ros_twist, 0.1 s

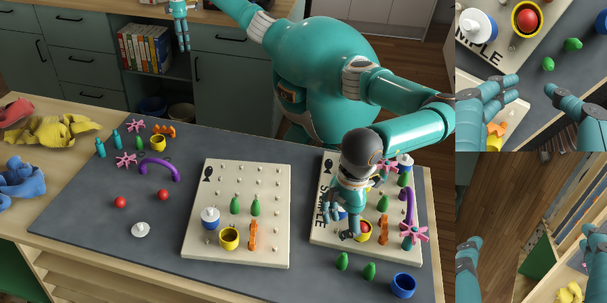R 364 -377 1057, 0 1 -100, 32 95 1, 126, tips 0 -75 146, 12 74 147, -12 74 147. L 485 529 978, -1 -3 -100, 27 96 -3, 33, tips 0 26 145, 12 -24 146, -12 -24 146. Base. Camera 985 839 1661, -42 -63 -65, -82 57 -2

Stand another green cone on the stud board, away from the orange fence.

right_twist: {linear: {x: 0.000, y: 0.000, z: 0.000}, angular: {x: 0.00, y: 0.00, z: 0.00}}
right_gripper: {position: 0.126}
right_thumb: {thumb_x: 0.000, thumb_y: 0.000, thumb_z: 0.000}
right_index: {index_x: 0.000, index_y: 0.000, index_z: 0.000}
right_middle: {middle_x: 0.000, middle_y: 0.000, middle_z: 0.000}
left_twist: {linear: {x: -0.074, y: 0.194, z: -0.031}, angular: {x: 0.00, y: 0.02, z: -0.11}}
left_gripper: {position: 0.033}
left_thumb: {thumb_x: 0.000, thumb_y: 0.000, thumb_z: 0.000}
left_index: {index_x: 0.000, index_y: 0.000, index_z: 0.000}
left_middle: {middle_x: 0.000, middle_y: 0.000, middle_z: 0.000}
cmd_vel: {linear: {x: 0.000, y: 0.000}, angular: {z: 0.00}}
